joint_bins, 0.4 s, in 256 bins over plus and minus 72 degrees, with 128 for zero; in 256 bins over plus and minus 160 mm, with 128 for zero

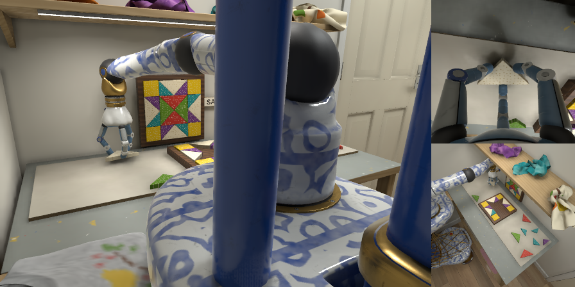R joints 8 84 66 43 -69 78 144, 688 125 37, 0 0 -100, -38 -93 0, 42, tips 0 -29 146, 24 14 146, -26 15 146. Torso joints 544. Base. Camera -238 275 339, 84 -45 -29, -47 -88 2

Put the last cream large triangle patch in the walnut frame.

148 120 134 153 126 129 111 49 128 128 128 128 128 128 128 128 128 128 128 128 128
